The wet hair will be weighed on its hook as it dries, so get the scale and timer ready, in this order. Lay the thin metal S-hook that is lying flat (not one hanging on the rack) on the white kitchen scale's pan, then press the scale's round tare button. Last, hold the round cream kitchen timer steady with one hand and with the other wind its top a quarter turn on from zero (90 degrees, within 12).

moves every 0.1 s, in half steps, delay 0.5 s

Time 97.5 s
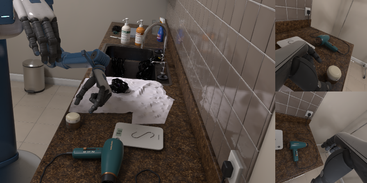C526 R430576481499600500569501427136t521485675i530648677m506649678r482650673l460647646e316521438 L457659539451569446426500567052t522484677i522383678m509438606r486443594l470445584e389648666

hold
hold
L498500499
hold
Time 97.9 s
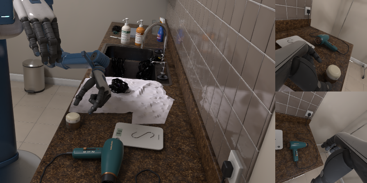C526 R431577480499600500569501427136t521484675i530648677m506649678r482650673l460647646e316521438 L457659539451568446426500567052t522484677i522383678m509438605r486443594l469445584e388648667

hold
hold
Rm500498500
Ri497500500m500479499r500489502l500498501
Ri494500500m500443482r500447494l502472509
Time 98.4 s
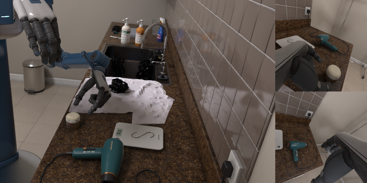C526 R431577480499600500569501427136t521485675i530648677m506649678r482650673l460647646e316521438 L457659538451568446426500567052t522484677i522383678m509438605r486443594l469445584e388648667

Ri493500499m502425449r502413457l508428497 L497498500
Rm503444435r504430429l510415458
Rm503476453r502471435l506448433
Ri499500500r501496468l502486453
Rm500499494l500502479
Rr500500497l501501494
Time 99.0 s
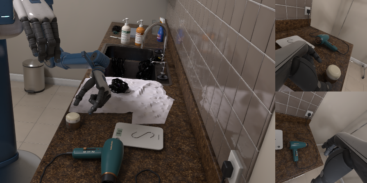C526 R430577480499600500569501427119t521484675i525648677m505601666r482607670l462625654e316521438 L457659538451568446426500567052t522484677i522383678m509438605r486443594l469445584e388648667

Rl501501496
hold
R499504504500498500500t500503501i500491502 L497498500
R501516511501494498500t500506501i500487502 L496502499
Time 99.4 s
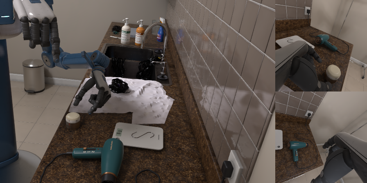C526 R431577480499600500569501427100t521484675i522649676m509562607r485557596l469554590e316521438 L457659538451568446426500567052t522484677i522383678m509438605r486443594l469445584e388648667

R503536521504488498500t500509501i500486501 L494506495
R505558534504482498500t500509500i500489500 L491510492
R510576543505476497500t500509500i500491500 L489512491
R512588550507472495500t500510500i500491500 L486516488
R512592553508472494500t500510500i500490500 L486520485
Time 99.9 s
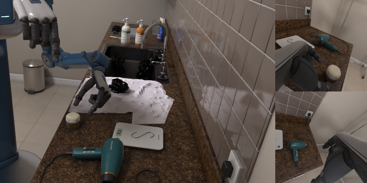C526 R431577481499600500569501428097t521485675i522645677m508562605r486557594l470556585e316521438 L457659538451568446426500567052t522484677i522383678m509438605r486443594l469445584e388648667

R511594555508470494500t500511500i500489500 L483522483e510498506
R512594553508470494500t500511500i500495500 L483522483e521494518
R512596553510470495500t500511500i500495500 L485522487
R514594554511472494500t500501500 L486520488
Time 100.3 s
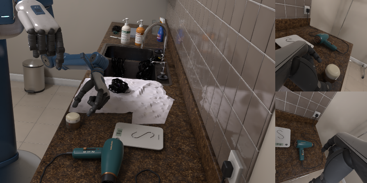C526 R432588487500600503577502436076t522497676i522628678m508562605r486557594l470556585e317528438 L456662537451568446426500567052t522484677i522383678m509438605r486443594l469445584e387648666

R512596553509472492500t500511500i501485499m500500497r500501498l500500497 L486516488
R514594551509470492500t500501500i499500500m501500500r500501500l500500499 L486514488
R512596553508470494500t500501500i500503500m500500501r500500501 L488514490
R514592551508472494500t499499500i499507500 L488514490
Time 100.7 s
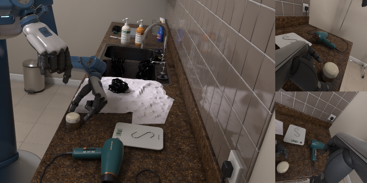C526 R435607497501600508589503454056t522511677i522616678m508562605r486557594l470556585e318541438 L453666533451568446426500568052t522484677i522383678m509438605r486443594l469445584e388648667

R511588549508474494500t500501500i500502500 L489512491
R511574542508476494500 L488510492
R507556532507482495500t500501500 L491508495
R504534520504490495500 L493504496
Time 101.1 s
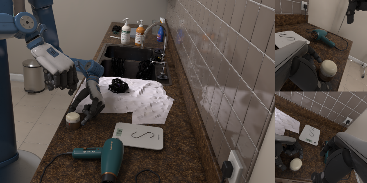C526 R439626508501599514596503474042t522520677i522606678m509562604r486557593l469556583e319553440 L451670531451568446426500568052t522484677i522383678m509438605r486443594l469445584e387648666

R501514508
L497498500
hold
hold
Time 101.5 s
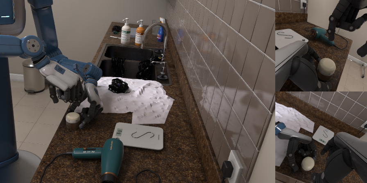C526 R442644519500598519600502493047t521519677i521613678m508562605r486557594l469556584e322564443 L449673528451568446426500567052t522484677i522383678m509438605r486443594l469445584e385649665

hold
hold
hold
R496496502
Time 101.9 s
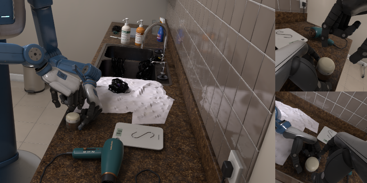C526 R443649521500598521600500498046t521520677i521613678m508562605r486557594l469556584e323567444 L448674528451568446426500567052t522484677i522383678m509438605r486443594l469445584e385649665

hold
R496496502
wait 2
R503514508 Lt500496500i500501500
R510532516 Lt500492500i500505500
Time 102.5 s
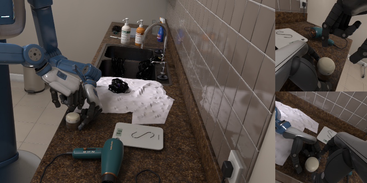C526 R442649521501598521600500497046t521520677i521613678m508562605r486557594l469556584e323567444 L448674528451568446426500567052t522484677i522383678m509438605r486443594l469445584e385649665

R514552523
R516560519 Lt500495500i500505500
R509558514 Lt500497500i500505500
R503544505 Lt500497500
R499524502 Lt500496500i500504500
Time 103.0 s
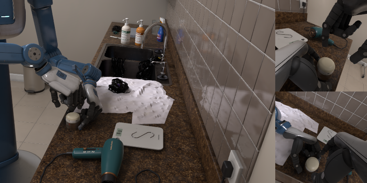C526 R443649521501598521600500497046t521520677i521613678m508562605r486557594l469556584e323567444 L448674528451568446426500567051t521483677i522383678m509438605r486443594l469445584e385649665

Lt500496500i500504500
Ri500502500 Lt499495500i500499500
Lt499495500
Ri500503500 Lt500497499i501504500
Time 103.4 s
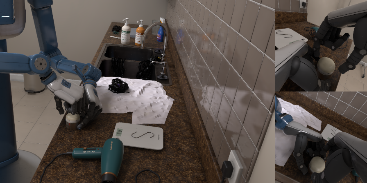C526 R446661525500598521600501498046t521520677i521613678m508562605r486557594l469556584e327575448 L448674528451568446426500567040t521475677i522390678m509438605r486443594l469445584e385649665

Rt500504500i500497500 Lt500492498i502513499m500500496r500499497l501499497
Rt500506500i500495500 Lt501486497i503520497m500501495r500500496l501499496
Lt502483497i503519497m500500495r500500496
Rt500505500i500496500 Lt502482497i502519497m500500495r500500496l501499496
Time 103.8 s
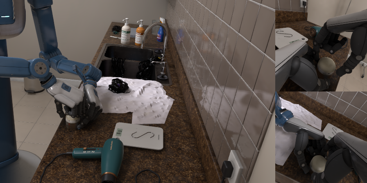C526 R446664525501598521600499497046t521520677i522611678m508562605r486557594l469556584e327577449 L448674528450568446426499567035t522471677i521391678m509438605r486443594l469445584e385649665

Rt500499500i500496500 Li502518497m500500496r500500496
Rt500499500i499500500 Lm500500496r500499496l501499497
Rt500507499i500495499m500500499r500500499l501500499 Lm500500496r500499496l500499497
Rt501516498i501488498m500500496r500500496l501500496 Lm500500496r500499496l500499497
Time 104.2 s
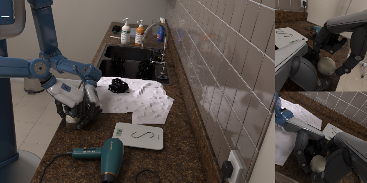C526 R446664525502598521600499497041t521523677i522608678m508562605r486557594l469556584e327578449 L448674528450568446426499567033t521470676i521393678m509438602r486443591l470444582e385649665

Rt502520497i502482497m500500495r500500496 Lm500500496r499499496l500499497
Rm500500495r500500496l501501496
R497498500500502500500t501520497i502481497m500500496r500500496l501501496 Lm500498498r499498498l500499498
R496498502500508500500m501500496r500501496
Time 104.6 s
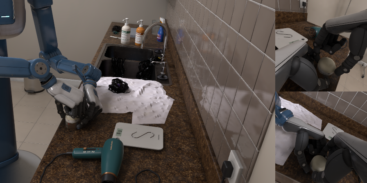C526 R446664526501598521600500497039t521523677i522605678m508562605r486557594l469556584e327577449 L448674528451568446426500567032t521470676i521394678m509438596r486442586l470443577e385649665

R496498502500518500500m501500496r500501496l500501497
R494498500500526500500m500500496r500501496l500501497 Lm500499499r500498499
R494500500500532500500m500500496r500501496l500501497
R494500500500536500500i502481496m500500496r500501497l500501497
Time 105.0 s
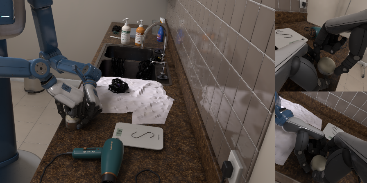C526 R446664526501598521600500497035t521526677i522604678m509562600r486557589l470556580e327577449 L448674528451568446426500567032t521469676i521393678m509438591r486441581l469441574e385649665

R495500503500540500500m500501497r499502497l500501498
R496500502497540500500
R495500503497540500500m500502498r499502499l500501499
R496498502497540500500
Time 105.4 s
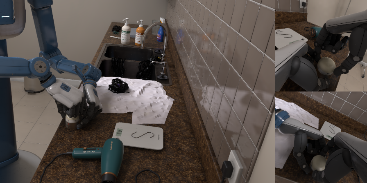C526 R446664526503598521599500487035t521527677i522604678m509562594r486558584l470558576e326581451 L448674528451568446426500567033t521469676i521394678m509436590r486439580l469440573e385649665

R495498503499540502500 Lt503482496
R496498505499540502500
R496500505499540502500
R496500505499538502500e531522532
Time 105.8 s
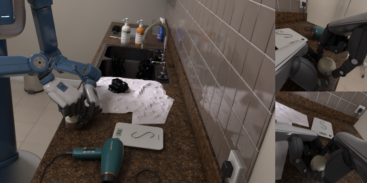C526 R446664525509598520592500461035t521527677i522604678m509563590r486559580l469559573e325590455 L448674528451568446426500567034t521469676i521394678m509436589r486439580l469440572e385649665

R495500503499538502500e537510527
R496498505499540502500e544502525
R496500505499540502500t503519496r500501499e547502528
R496500505499540502500e547498528
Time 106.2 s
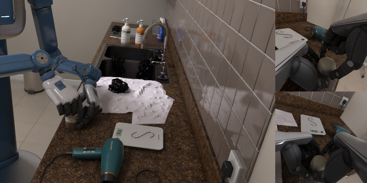C526 R446664525514598517578500437036t521527677i522604678m509564589r485560580l469560572e327597460 L448674528451568446426500568034t522470676i521394678m509436589r486439580l469440572e385649665

R496500505499538502500e550492528
R496498505499538502500e554484526
R496498505499540504500e556482527
R496498505500540503500e556482527
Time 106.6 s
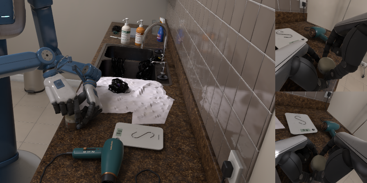C526 R446664526518598513558500418036t520527677i522604678m509564589r485560580l469560572e333600466 L448674528451568446426500567034t522470676i521394678m509436589r486439580l469440572e385649665

R497498503500538503500e553480527
R496500505499536502500e550480525
R496498505500530503500e544478522
R497498503500522503500
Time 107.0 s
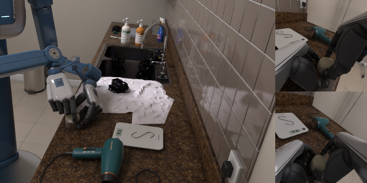C526 R446664526521597507533500406035t521528676i522604678m509564589r486561579l469560572e342599471 L448674528451568446426500567034t522470676i521394678m509436589r486439580l469440572e385649665

R497498503500514503500e522488511
hold
hold
hold
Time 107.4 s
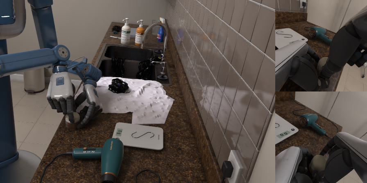C526 R446664526522598502507500400035t521528676i522605678m509564589r486561579l469560572e351596475 L448674528451568446426500567034t522470676i521394678m509436589r486439580l469440572e385649665

Rt501509499i501490499 Lt502490499i501509499
Rt499500500i500499500 Lt501500500i500501500
Rt500499500i500501500 Lt500501500i500499500
hold
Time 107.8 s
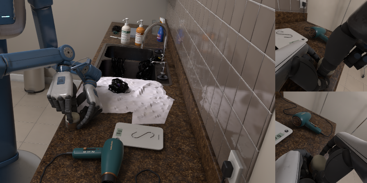C526 R446664526521598499496500400035t522528676i522605678m509564589r486561579l469560572e356594478 L448674528451568446426500567034t521470676i521394678m509436589r486439580l469440572e385649665

R497498500t500499500 Lt501500500i500499500
Ri500500499 Li500499500
Rt500495500i500504500m500500501r500500501l500500501 Lt500504500i500495500m500500501r500500501l500500501
Rm500499507r500499502l500499502 Lt500510500i500493500m500501507r500500504l500500504
Rt500497500i500503500m500499508r500497509l501496505 Lm500501508r500503508l501503507
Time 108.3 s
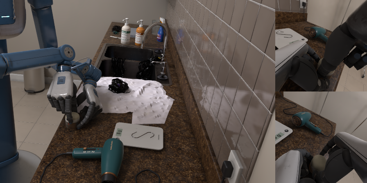C526 R446664526521598499496500400038t521527676i521607678m509564589r486561579l469560572e356593478 L448674528451568446426500567037t521472677i521393678m509436589r486439580l469440572e385649665

Rm500500508r500498506l502497508 Lt500504500i500498500m500500508r500502505l500502504
Rm500500508r500496506l501499505 Lm500501508r500503507l501503505
Rm500499507r500498505l501500502 Lm500501507r500503505l501502504
R497488500i500499500m500499505l500500502e505486497 L502492507m500501505r500502505l501502504
R497470500r500500503l500500502e515464489 L511480515r500500503l501500503
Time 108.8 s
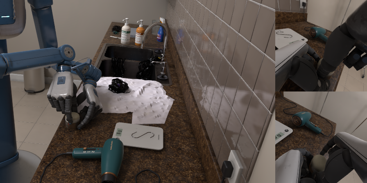C526 R446664526521598499496500400043t521522676i521611678m509564591r486560580l468560573e356593478 L448674528451568446426500567044t521477677i521388678m509436592r486439581l469440574e385649665

R494448495r500501502l500500502e522434474 L520466525
R483430486r500501502l501500502e520410459 L526454534
R471420469l501500502e512388447 L533442539
R459418459e503368439 L539430544
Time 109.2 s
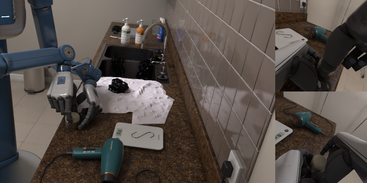C526 R446664526521598499496500400044t522522676i521612678m509563603r486556589l469556580e356593478 L448674528451568446426500567049t521482677i521386678m509438603r486443591l469445581e385649665

R457430455l500499501e497370445 L534432540
R465444464e496390459 L526446531
R477466478e499432480 L516468519
Re501466493
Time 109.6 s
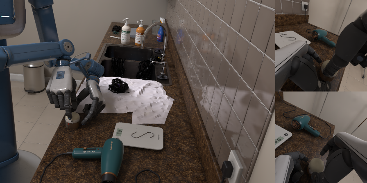C526 R445656525522598499496499400044t522522676i521611678m509562605r486557593l469556583e359582473 L452669532451568446426500567048t521481677i521386678m509438605r486443594l470445584e388648668

R494496498 L500496503
hold
hold
hold
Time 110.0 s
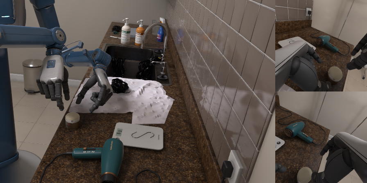C526 R437642517522597499496499400044t522522676i521611678m509562605r486557594l469556584e359558462 L460656540451568446426500567048t521481677i521386678m509438605r486443594l470445584e395645673

hold
hold
hold
hold
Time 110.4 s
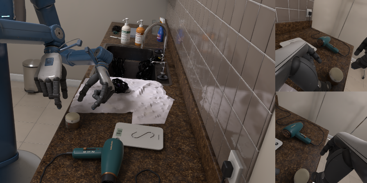C526 R436641516521598499496500400044t522522676i521611678m509562605r486557594l469555584e359554461 L461655542451568446426500567048t521481677i521386678m509438605r486443594l470445584e396645673

hold
hold
hold
hold
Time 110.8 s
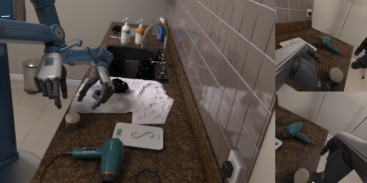C526 R436641516521598499496500400044t522522676i521611678m509562605r486557594l469555584e359554462 L461655541451568446426500567048t521481677i521386678m509438605r486443594l470445584e396645673

hold
hold
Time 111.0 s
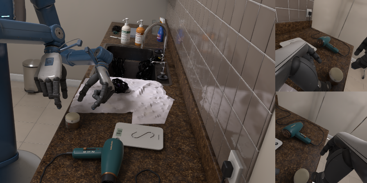C526 R436641516521598499496500400044t522522676i521611678m509562605r486557594l469555584e359554462 L461655542451568446426500567048t521481677i521386678m509438605r486443594l470445584e396645673

hold
hold
hold
hold
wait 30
done
